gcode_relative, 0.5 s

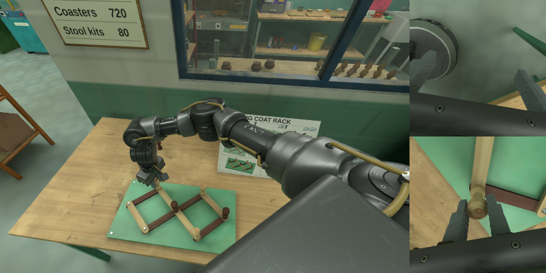R 546 -63 90, 0 0 -100, -53 85 0, 25. L 331 450 163, 0 0 -100, 99 13 0, 110. Base. Camera 119 -41 767, 59 -36 -72, -52 -85 0

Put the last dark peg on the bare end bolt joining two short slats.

T1 G91 G1 X0.8 Y0.4 Z1.7 A-0.1 B0.0 C0.2 S47.4
